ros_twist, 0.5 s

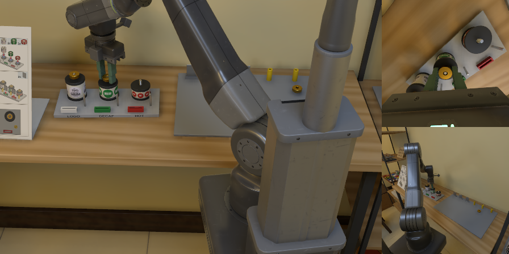R 568 338 79, 0 0 -100, -69 -72 0, 29. Base. Camera -807 298 975, 77 -12 -62, -14 -99 1

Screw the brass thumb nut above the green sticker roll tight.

twist: {linear: {x: 0.000, y: -0.001, z: -0.001}, angular: {x: 0.01, y: 0.00, z: -2.20}}
gripper: {position: 0.000}
cmd_vel: {linear: {x: 0.000, y: 0.000}, angular: {z: 0.000}}
